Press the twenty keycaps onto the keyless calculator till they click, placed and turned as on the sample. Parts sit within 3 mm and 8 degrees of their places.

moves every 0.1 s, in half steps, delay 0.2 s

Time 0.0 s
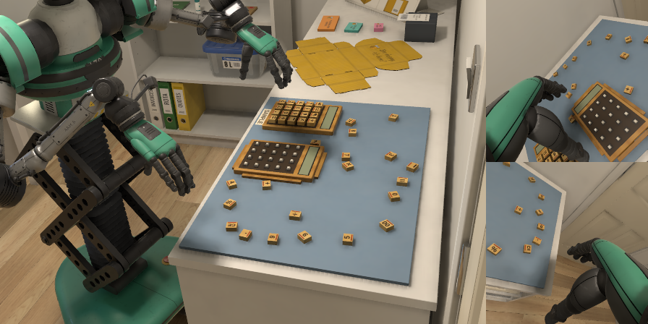C533 R445666500500600501583501444096t515488623i521606624m504606625r487607622l472604602e353660499 L500648578501600500418500557096t515512623i521394624m504394625r488393622l472396602e473643665

hold
B502501502
B508503508
B516505517
B523508525
B529511532
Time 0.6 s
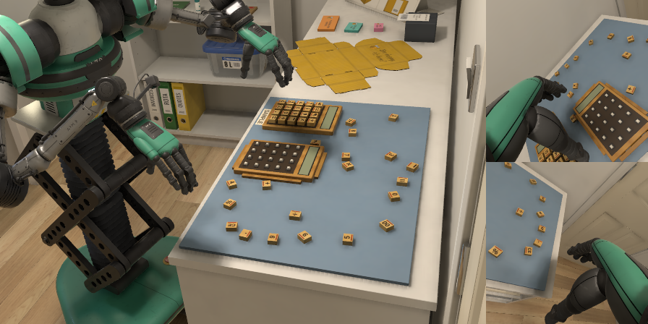C533 R448665501500600501584500445096t515488623i521606624m504606625r487607622l472604602e355660498 L501648580501600500417501555096t515512623i521394624m504394625r488393622l472396602e473643666

B534513537
B537513540
B538514541
B537514540
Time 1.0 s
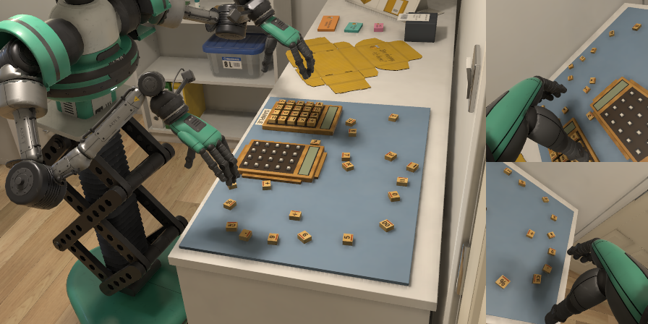C533 R472666506500600501588501453096t515488623i521606624m504606625r487607622l472604602e376660495 L517648589501600500412500547096t515512623i521394624m504394625r488393622l472396602e480643672

B534513538
B530510533
B524508527
B517506519
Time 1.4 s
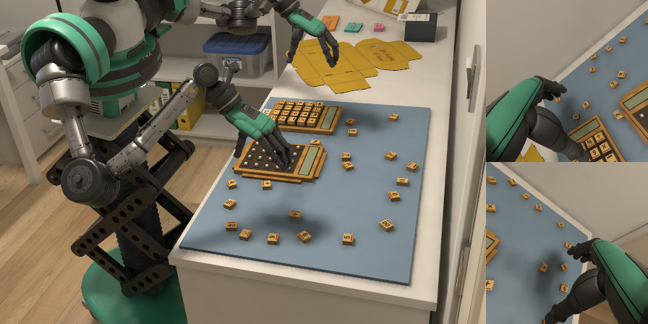C533 R499666515499600501593501464096t515488623i521606624m504606625r487607622l472604602e405660493 L534649603500600500407500537096t515512623i521394624m504394625r488393622l472396602e487643681

B510504510
hold
hold
hold
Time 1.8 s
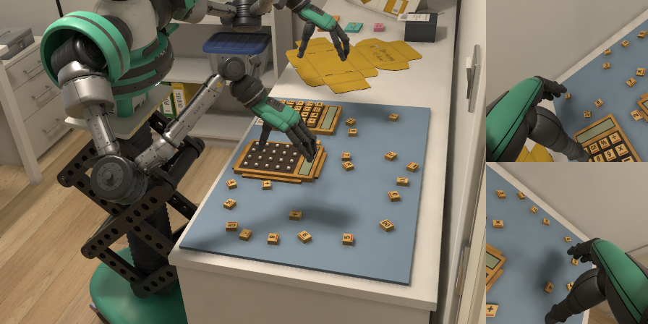C533 R509666520499600500595501468096t515488623i521606624m504606625r487607622l472604602e420660493 L541649609500600500405500532096t515512623i521394624m504394625r488393622l472396602e491643686

hold
hold
hold
hold
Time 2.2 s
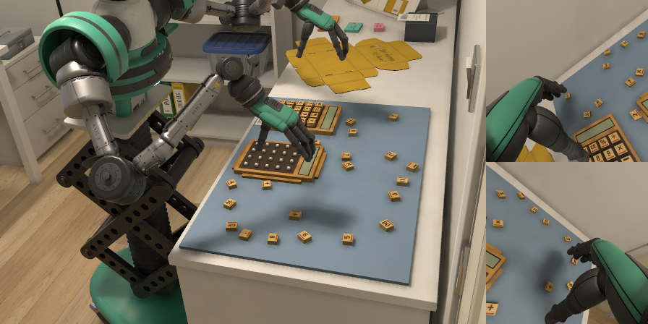C533 R509666519500600501595501468096t515488623i521606624m504606625r487607622l472604602e420660493 L540648609501600500405500532096t515512623i521394624m504394625r488393622l472396602e491643686

hold
R498498500
R500498500 L500504500e500510498
R500498500e508508498 L500514500e501522494
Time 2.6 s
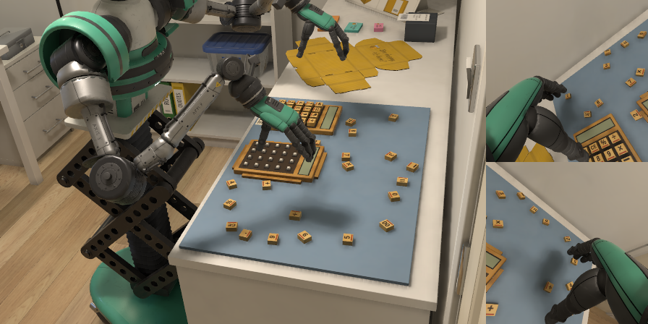C533 R509666519500600500595501468096t515488623i521606624m504606625r487607622l472604602e420660493 L540648609501600500405500532096t515512623i521394624m504394625r488393622l472396602e491643686

R500498500e514516497 L500522500e504534491
Re521522495 L502528500e506540492
Re525528494 L502532500e508546492
Re530530495 L500536500e510552492
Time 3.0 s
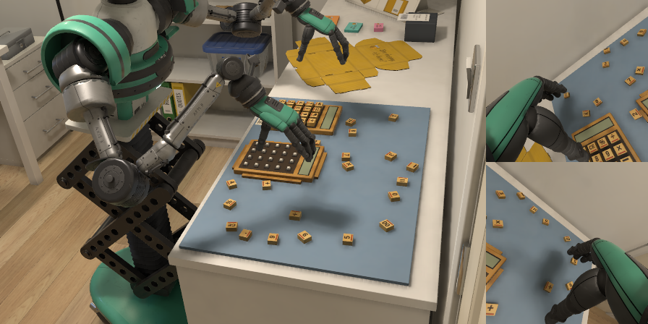C533 R509666519500600500595501468096t515488623i521606624m504606625r487607622l472604602e422662493 L541652609500600500405500532096t515512623i521394624m504394625r488393622l472396602e491647685

Re534532495 L500538500500500502500e510554492
Re538534496 L500540500e512556491
Re538532496 L500538500e512556491
Re538530496 L500536500e510554492
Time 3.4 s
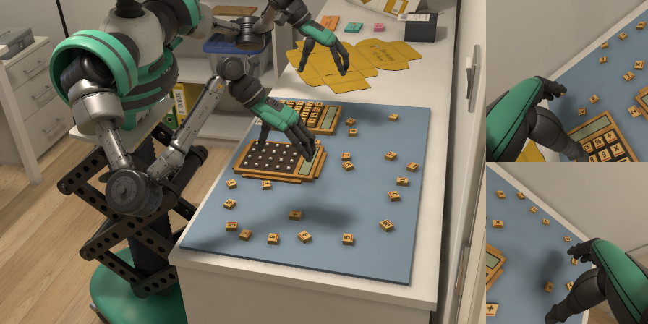C533 R509666519500600501595501468096t515488623i521606624m504606625r487607622l472604602e427668492 L541660609500600500405500532096t515512623i521394624m504394625r488393622l472396602e493658683

Re534526496 L500530500e511548493
R498500502e530522497 L498526500e509542494
Re524518497 L498518500500500498500e507534494
R500500500 L498512500e505524495
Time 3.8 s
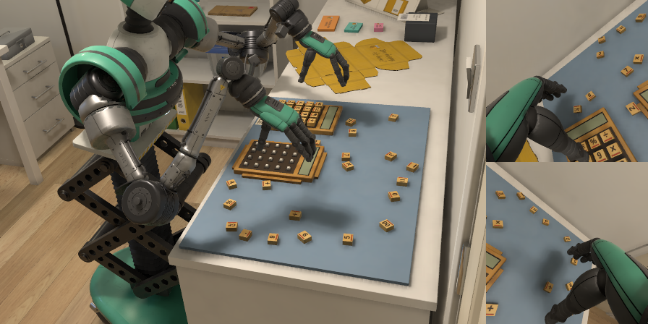C533 R509666519500600500595500468096t515488623i521606624m504606625r487607622l472604602e435675491 L541668609500600500405500532096t515512623i521394624m504394625r488393622l472396602e495669682

L498504500e503514495
Le501506496
hold
hold
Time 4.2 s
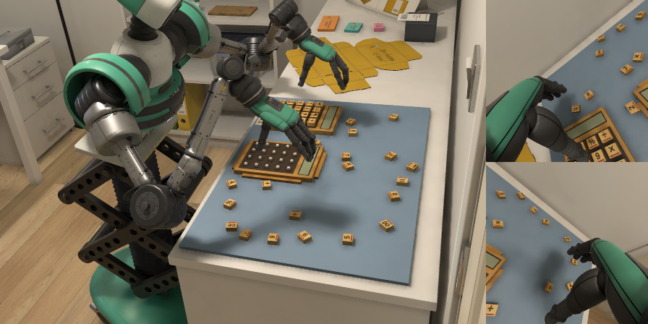C533 R509666519500600500595500468096t515488623i521606624m504606625r487607622l472604602e439677490 L541670609501600500405501532096t515512623i521394624m504394625r488393622l472396602e496674680

hold
hold
Ri499500500m500490500r500497501
Ri497500500m500466493r500476499l501488505
Ri495500500m501445471r501442481l504457504
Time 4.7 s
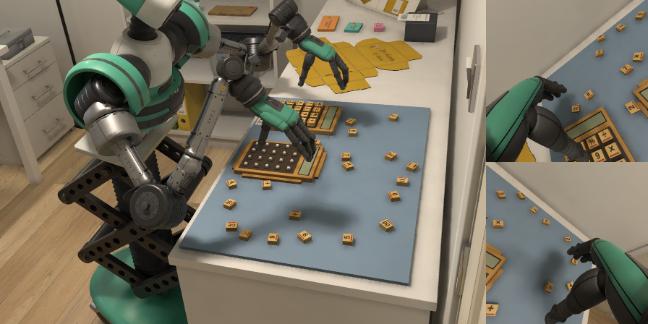C533 R509666519500600500595501468096t515488623i521606624m504606625r487607622l472604602e439677490 L541670609501600500405500532096t515512623i521394624m504394625r488393622l472396602e496675680

Ri495500500m502450457r502440455l507437481
Rm502472461r503461449l506449456
Rr502488464l503477457
Rm501497492r501499485l500498474
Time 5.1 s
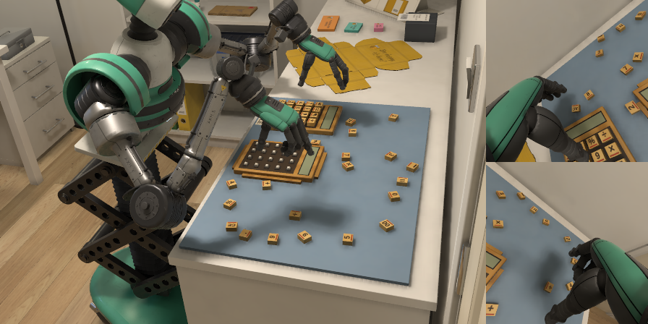C533 R509666519499600500595501468073t515488623i516605624m505547591r489544592l477549597e439677490 L541670609500600500405500532096t515512623i521394624m504394625r488393622l472396602e496675680

Rm500500494r500500495l500501494
Rm500500496l501500498
Rr500500499l501500498
hold
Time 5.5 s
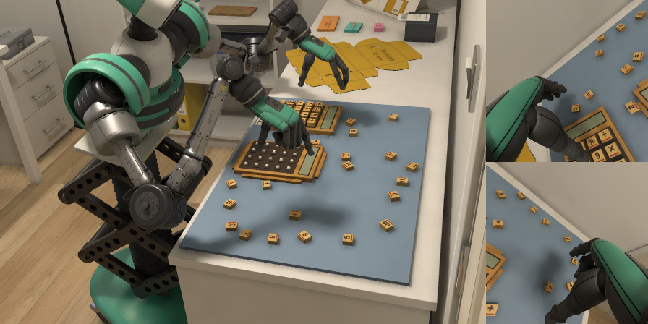C533 R509666519499600500595501468072t515488623i515605624m506543576r490540567l478539562e439677490 L541670609500600500405500532096t515512623i521394624m504394625r488393622l472396602e496675680

hold
R500508498500492500500t500503501i500492502e482492484 L510476516500510500500e503472524
R500518498500482500500t500508502i500486502e465486471 L525454537500520500500e501442551
R499522496500472500500t500511501i500484501e453484465 L546452566500528500500e487436569
R501524494500466500500t500511501i500488500e450486468 L561468587498536500500
